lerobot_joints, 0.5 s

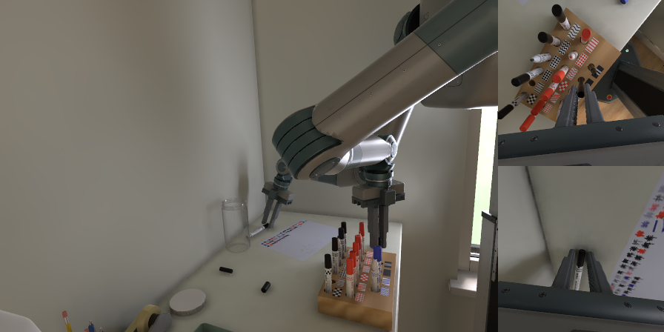R joints 12 4 33 82 9 -76 88, 564 -469 21, 37 0 -93, -78 55 -31, 25. L joints 59 2 -120 121 48 -83 63, 239 -43 131, 0 1 -100, -92 -39 0, 14. Torso joints 920. Base. Camera 476 742 530, 12 -97 -21, -99 -11 -8
{"right_j1.pos": 11.8, "right_j2.pos": 3.5, "right_j3.pos": 33.3, "right_j4.pos": 82.0, "right_j5.pos": 8.6, "right_j6.pos": -75.8, "right_j7.pos": 88.4, "right_grip.pos": 20, "left_j1.pos": 59.5, "left_j2.pos": 2.0, "left_j3.pos": -120.0, "left_j4.pos": 120.9, "left_j5.pos": 48.2, "left_j6.pos": -83.2, "left_j7.pos": 62.9, "left_grip.pos": 11, "t1.pos": 920.3, "forward.pos": 0.0, "left.pos": 0.0, "turn_left.pos": 0.0}

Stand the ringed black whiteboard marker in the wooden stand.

{"right_j1.pos": 17.6, "right_j2.pos": 2.7, "right_j3.pos": 29.7, "right_j4.pos": 81.8, "right_j5.pos": 0.6, "right_j6.pos": -87.4, "right_j7.pos": 94.1, "right_grip.pos": 20, "left_j1.pos": 59.4, "left_j2.pos": 2.1, "left_j3.pos": -120.1, "left_j4.pos": 120.6, "left_j5.pos": 48.1, "left_j6.pos": -83.0, "left_j7.pos": 62.8, "left_grip.pos": 6, "t1.pos": 920.0, "forward.pos": -0.1, "left.pos": 0.0, "turn_left.pos": 0.0}
